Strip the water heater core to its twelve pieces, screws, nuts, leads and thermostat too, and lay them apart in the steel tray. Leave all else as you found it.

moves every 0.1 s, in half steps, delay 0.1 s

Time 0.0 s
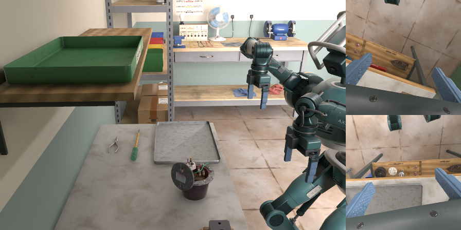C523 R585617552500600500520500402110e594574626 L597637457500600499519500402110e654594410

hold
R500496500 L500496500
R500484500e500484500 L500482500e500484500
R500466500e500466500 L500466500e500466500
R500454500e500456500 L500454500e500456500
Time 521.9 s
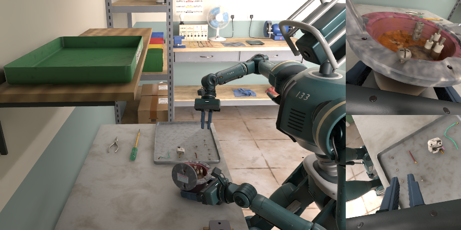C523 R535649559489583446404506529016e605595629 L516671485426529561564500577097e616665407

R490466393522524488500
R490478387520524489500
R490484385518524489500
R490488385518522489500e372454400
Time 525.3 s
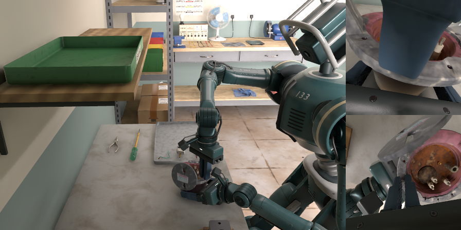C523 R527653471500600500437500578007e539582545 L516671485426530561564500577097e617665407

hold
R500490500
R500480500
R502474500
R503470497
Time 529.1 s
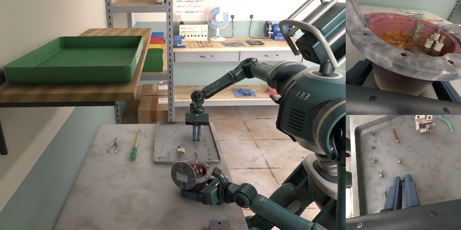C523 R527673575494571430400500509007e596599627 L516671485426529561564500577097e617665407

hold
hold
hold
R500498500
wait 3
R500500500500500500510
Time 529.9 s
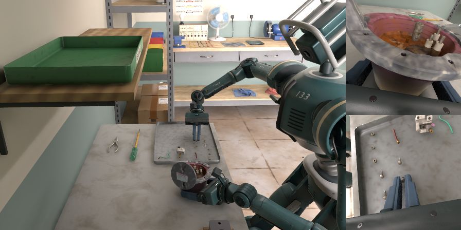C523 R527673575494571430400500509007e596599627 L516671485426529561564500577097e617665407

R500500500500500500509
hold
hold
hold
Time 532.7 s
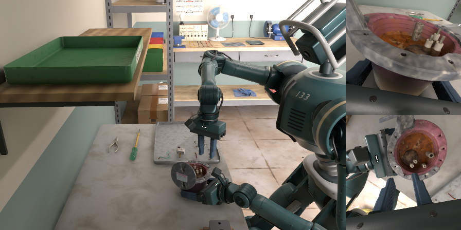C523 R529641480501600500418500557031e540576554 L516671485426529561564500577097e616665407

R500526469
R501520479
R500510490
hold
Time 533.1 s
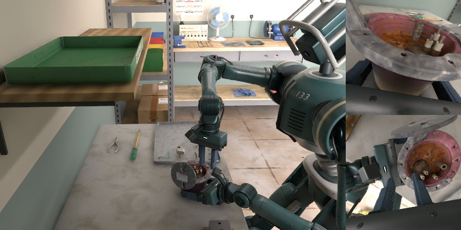C523 R529645475500600500418500557031e539578549 L516671485426529561564500577097e617665407

hold
hold
R500518500
R498536500
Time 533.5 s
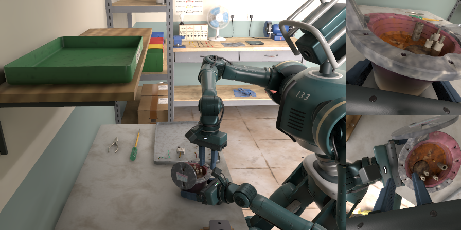C523 R529645475500600500418500557031e539578549 L516671485426529561564500577097e617665407

R499544502
R499544502
R500534500
R500522500
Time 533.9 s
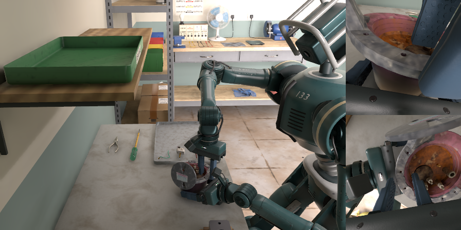C523 R529655475500600500418500557031e538583549 L516671485426529561564500577097e617665407

R500510500
R500504500
hold
hold
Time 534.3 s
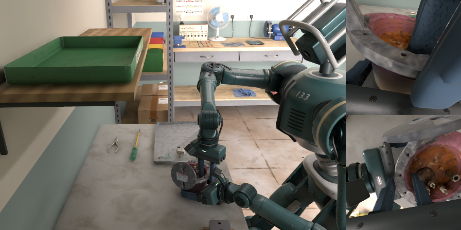C523 R529657475500600500418500557031e538584548 L516671485426529561564500577097e617665407

R500498500500502502469
hold
R500500500500500500500
hold
hold
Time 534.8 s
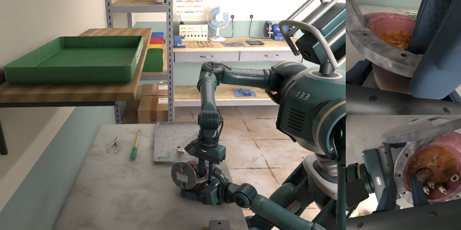C523 R528657475499600500418499557023e538584548 L516671485427529562564500576097e616665406

hold
R502492500
R502484500
R502478500
R502474500
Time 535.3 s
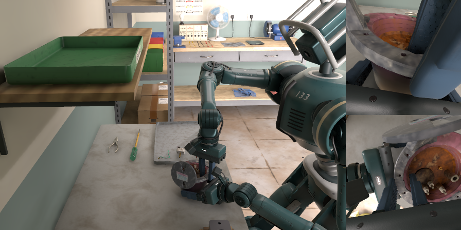C523 R528656475500600500418500557023e538584549 L516670485427529562564500576097e616665406

R501472498
R500470500
R502464500
R502454500
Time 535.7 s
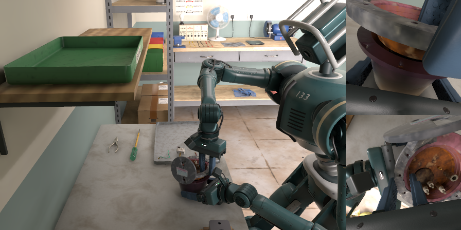C523 R529649475500600500418500557023e538581549 L516671485426529561564500577097e617665407

R500444500e507466502
R500438500e508462500
R500438500
R500448500
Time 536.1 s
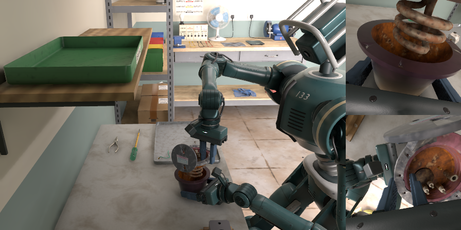C523 R529637475500600500418500557023e540574550 L516671485426529561564500577097e617665407

R498470500
R500490500
hold
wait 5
R497498519504496501500 L500502500500500498513
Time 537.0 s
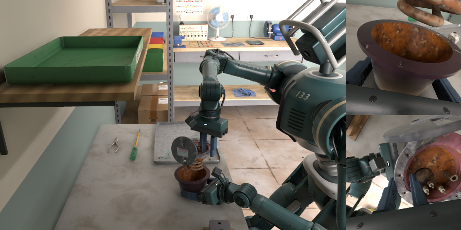C523 R529633475500600500418500557023e540572550 L516671485426529561564500577097e617665407

R495498545510490500500
R491496572514486497500
R490494591517482496500 L501498498
R487494604519480495500 L516492488
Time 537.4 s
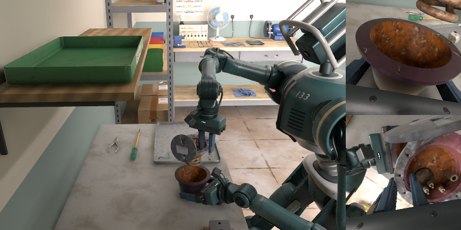C523 R527633487502600508414498550023e541572558 L516671485427529561564500577110e617665407

R488494610521478495500 L533486475e543496489
R489494612523476494500 L549478459e567492487
R487496613523476494500 L562472450497500497500e567482471
R485500613523476494500 L553478458483500480500
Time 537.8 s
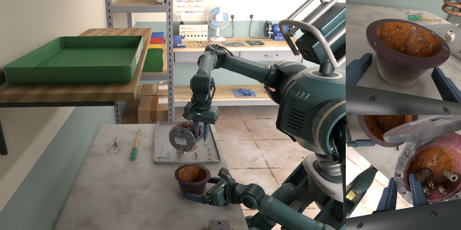C523 R525632508504598522407496536023e543571569 L523668479427530561564500577110e625664404

R485504613523476494500e522492554 L538486470467502461500
R485508611523476494500e526476547 L527480477461502452500
R486510611521478495500e528480547 L526472479459500451500e375492496
R486512607519480495500e524498548 L522458482459500452500
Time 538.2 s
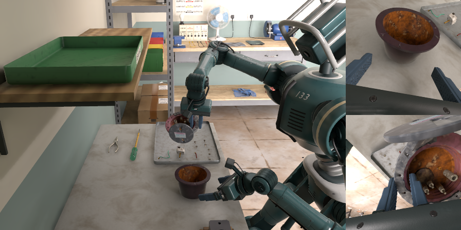C523 R522634533504592539402497518023e548569581 L532664471438558553564500576110e621662400

R485516603519480495500e522510548 L517446485460500454500
R487518590517482496500e520508540 L514438488467500461500e345456531
R489516579516484496500e519506534 L510434491474500471500e367434511
R489512571514486497500e518506532 L510432491478502477500e378402481
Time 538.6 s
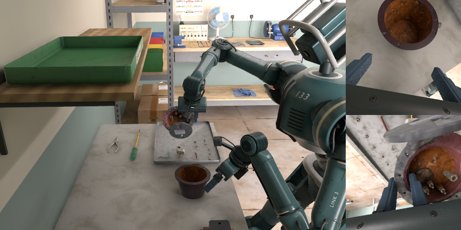C523 R519638558501585553400501501023e554570593 L537651468463588531564500577110e582653405

R489514573514486497500e520508532 L509428485477502475500e387366454
R488518577514484497500e523510533 L511426477477502473500e407346449
R488524577514484497500e520518532 L510432475480512478500e441358455
R491534570516484498500e516526529 L509450477487536491500e478388454
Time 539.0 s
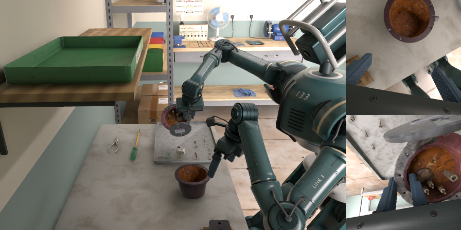C523 R517641573498580560401505491023e557572599 L539637465478596517565501576110e565630397

R491544556514486499500 L505468480492554500500e504414450
R495548530 L503476479494560501500e515426453
R497544511 L504478476494562501500e520430458
R499536502 L505480472495562503500e527436458
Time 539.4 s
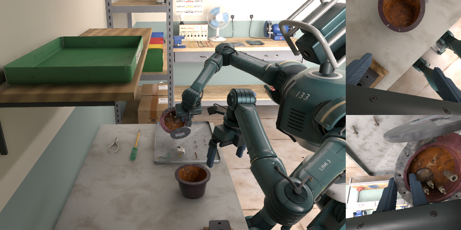C523 R515652585494574567402508482023e558578603 L540628460488598515590505543110e565605385

R500522500 L505480470497562503500e525458469
R500508498 L504480468497562503500e523480476
R500500498 L504482466495562503500e523478476
L504484468495562503500e520480481
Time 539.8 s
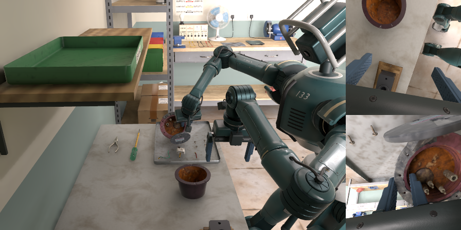C523 R515656586494574567402508482023e558579602 L541625454493598516600507502110e569599380

L505484470495562503500e517484485
L504486468495562503500e518478483
L504488468495562503500e517482485
L504486468495562503500e518482489
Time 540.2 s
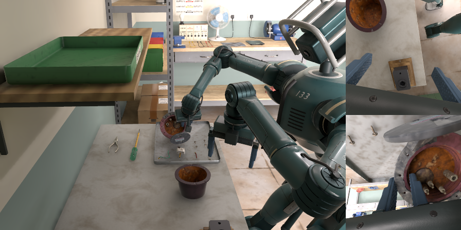C523 R515656586494574567402508482023e558579602 L542621447497599514589509456110e574595376

L504484468495562505500e518476489
L504486468493562506500e516482490
L504486468493560504500e516482490
L504486468495560503500e516482492
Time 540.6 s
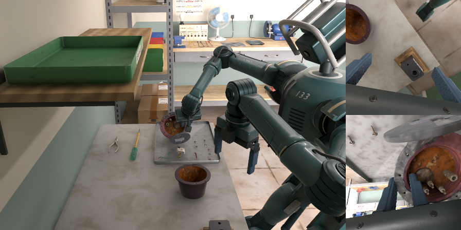C523 R515656585494574567402508482023e558580602 L543618439500600509554508416110e578590373

L504484466495562503500e522478488
L504484466495562503500e518482491
L502486468495560503500e516488492
L501488473495556503500e516486492
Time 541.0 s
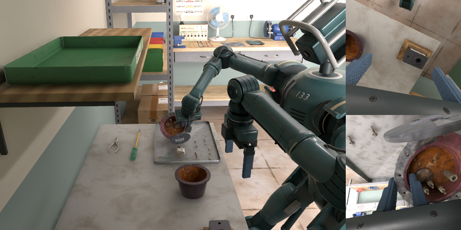C523 R515656585494574567402508482023e558580602 L544614431501600505510505401110e583586370

L502488475495548503500e515484494
L503490479494538501500
L502494485496532501500
L501496487499524502500
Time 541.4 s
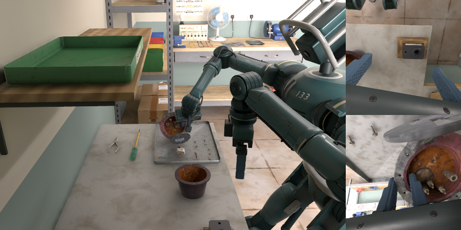C523 R515656586494574567402508482023e558579602 L544612426500600501476501403110e585584369

L502496491498514500500
L501498496500506500500
hold
hold
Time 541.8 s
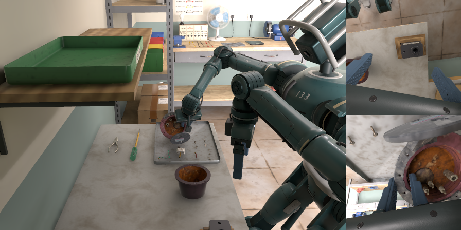C523 R515656586494574567402508482023e558579602 L544611425500600500466500406110e586584369

hold
R500502500
R500504500
R500506500
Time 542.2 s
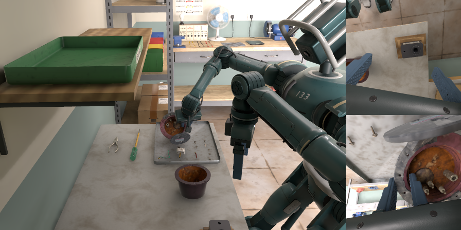C523 R515657586494574567402508482023e558580602 L544611425500600500466500406110e586584369

R500508498
R500508498
R500498500
hold
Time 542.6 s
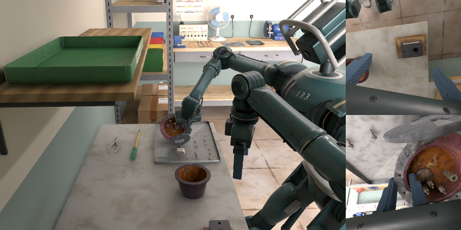C523 R515658585493574567402507482023e557580602 L544611425500600500466500406110e586584369

hold
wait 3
R500500498500500500511
hold
hold
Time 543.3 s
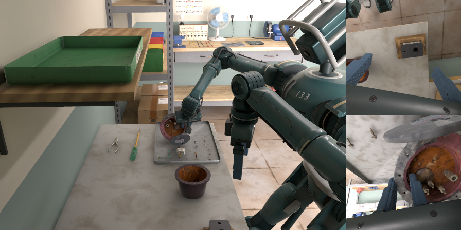C523 R515658586494574567402508482025e557580602 L544611425500600500467500406110e586584369

hold
hold
hold
R503486487
R505468472500500498503
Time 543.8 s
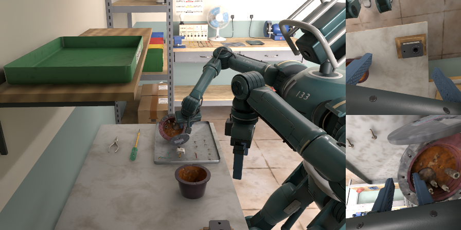C523 R515657584494574567402508482034e557580602 L544611425500600500466500406110e586585369

R506454449496502501500
R509450428490508502500
R514454408483518504500
R516464393477526506500
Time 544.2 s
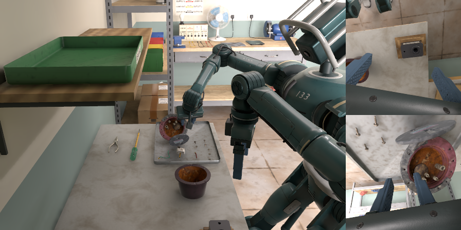C523 R517647569497579561401505488037e554576596 L544611425500600500467500406110e586584369

R518474384471532509500
R517480378469534510500e474492453
R516484376471532507500e475488451
R516486376473528507500
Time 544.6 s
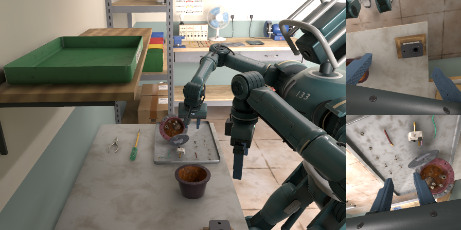C523 R520642546503589545400498509037e550574589 L544611425500600500467500406110e586584369

R516488376475526508500
R516490376475526508500
R516490374473528507500
R514490375473530509500
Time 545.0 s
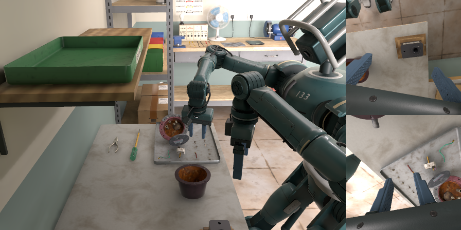C523 R524639518505596526405496530037e544573576 L544611425500600500467500406110e586584369

R513492377473530509500
R514496381475526508500
R511506394477522508500e491504447
R509516411481520505500e494504450
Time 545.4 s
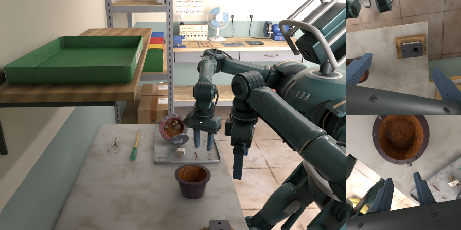C523 R527638491502600507414498550037e541574563 L544611425500600500467500406110e586584369

R508522432488512503500e495508456
R506526449e495514456
R501524465e496516468
R500520477
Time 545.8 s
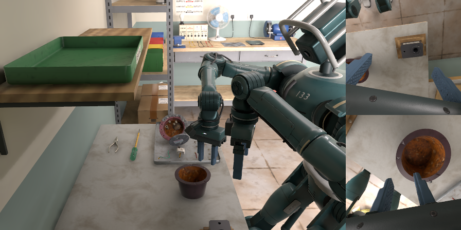C523 R529643477501600500417500556037e539576552 L544611425500600500467500406110e586584369

hold
R501504498
R500500500
hold
R500502500
R500514500
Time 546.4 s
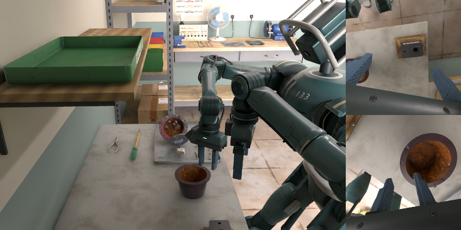C523 R529645475500600500417500556037e539578549 L544611425500600500466500406110e586584369

R500530500
R500544500
R500550498
R500546498
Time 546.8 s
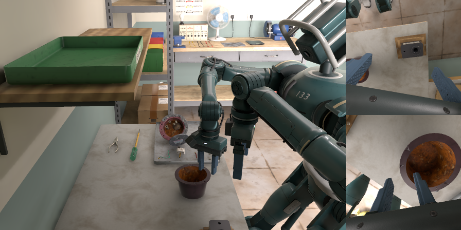C523 R529652475500600500417500556037e538583548 L544611425500600500467500406110e586584369

R498540500
R500530500
R500522500
R500512500
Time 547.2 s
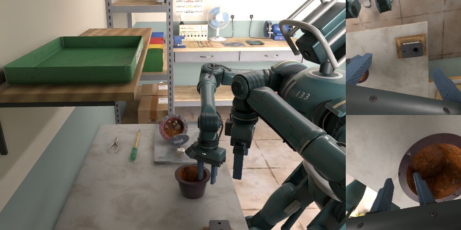C523 R529660475500600500417500556037e538586548 L544611425500600500467500406110e586584369

hold
hold
R500498500500502500463
hold
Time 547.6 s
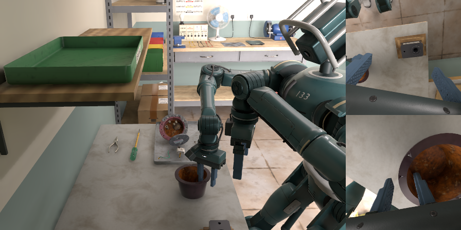C523 R529661475500600500418500557033e538587547 L544611425500600500467500406110e586584369

hold
hold
hold
hold
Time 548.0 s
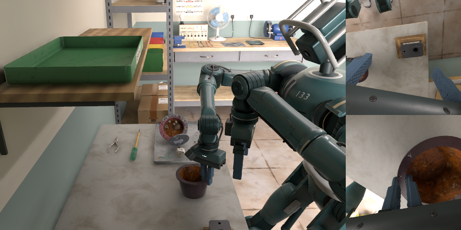C523 R529661475500600500418500557011e538587547 L544611425500600500467500406110e586584369

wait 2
R500480500
R500458502
R502434516
R505424536
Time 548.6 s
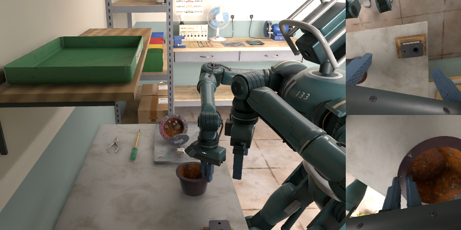C523 R529657475500600500418500557010e538584548 L544611425500600500467500406110e586584369

R507440568
R508464597
R509484609500498500500
R510496613e529490606
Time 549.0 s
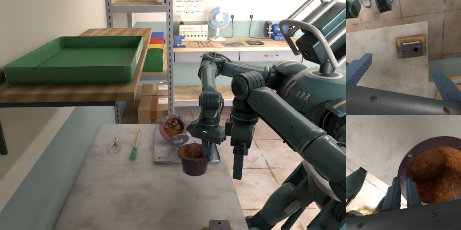C523 R530644492500600499418501557010e541577570 L544611425500600500466500406110e586584369

R510500613
R512500613
R512500613
R510500613
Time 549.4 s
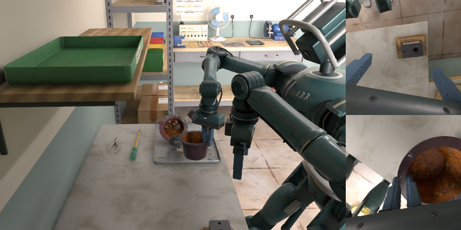C523 R533643517500600499417501556010e551577593 L544611425500600500467500406110e586584369

R510500613
R510500613e580512587
R510500613e586514580
R510500613e590520570
